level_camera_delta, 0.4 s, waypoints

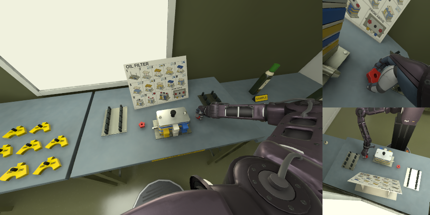R 247 582 412, 0 100 0, 0 0 100, 35, tips 13 14 105, 20 61 106, 5 62 105, -8 34 55, -18 32 50. Base. Head -20 50. Camera 601, 0 77 64, 100 0 0

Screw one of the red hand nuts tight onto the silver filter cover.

R499492501500500500482t503538485i498480494m500482493r500500496l501500497 B500500500
